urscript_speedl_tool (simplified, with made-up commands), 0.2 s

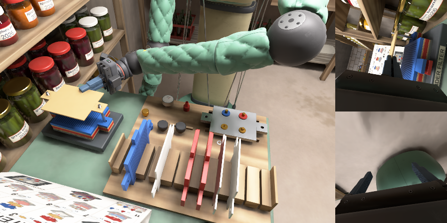R -107 1243 956, 45 87 20, -10 -18 98, 110. L -266 473 521, -71 0 -70, 0 100 0, 3. Base. Camera 1441, 0 74 67, 100 1 0

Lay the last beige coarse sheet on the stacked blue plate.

right: speedl(in_tool([0.000, 0.000, 0.000, 0.00, 0.00, 0.00]), a=5)
right: rq_move(0)
left: speedl(in_tool([0.000, 0.062, 0.001, -0.32, 0.00, -0.16]), a=5)
left: rq_move(255)
set_base([0.000, 0.000, 0.00])
